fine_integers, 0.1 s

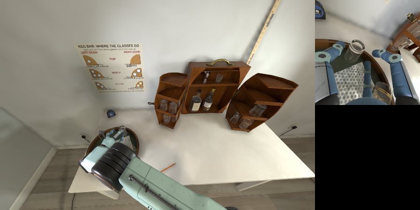R 488 451 113, 86 -40 -31, -41 -91 4, 57, tips 0 -66 147, 19 11 147, -18 10 147. Base. Head -3 43. Camera 53 206 784, 73 -4 -68, -5 -100 0
48780,45134,11328,22976,-4537,16524,5661,0,-6639,14729,1895,1064,14669,-1800,1038,14689,0,0,0,-497,7488

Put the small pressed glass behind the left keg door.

48802,45108,11347,22977,-4526,16523,5481,0,-6858,14713,1668,910,14651,-1610,917,14675,-4,-1,-2,-499,7490
